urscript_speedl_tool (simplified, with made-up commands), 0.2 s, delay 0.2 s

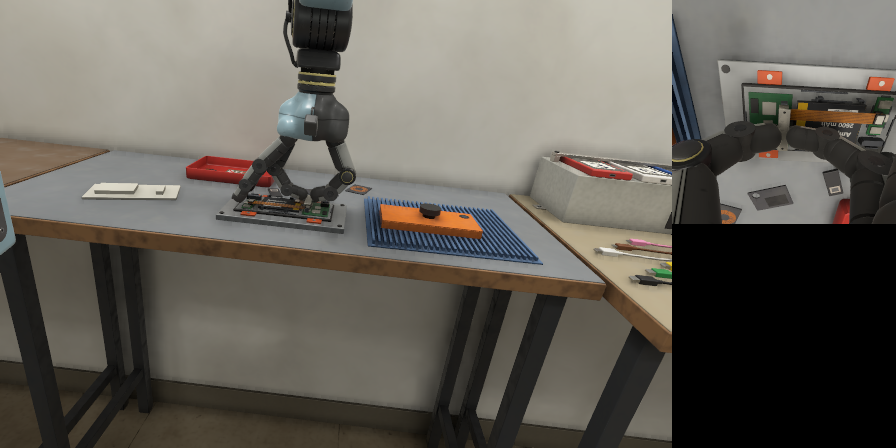R -26 220 656, 1 100 -1, -100 1 5, 4, tips 0 -15 158, 30 113 166, 0 12 160, -30 113 166. Camera 254, 4 37 93, 100 -10 0

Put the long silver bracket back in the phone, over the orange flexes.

speedl(in_tool([-0.004, 0.002, 0.006, 0.00, 0.00, 0.00]), a=5)
rq_move(254)
set_thumb([0.000, 0.000, 0.000])
set_index([0.000, 0.006, 0.000])
set_middle([0.000, 0.000, 0.000])
set_ring([0.000, 0.006, 0.000])
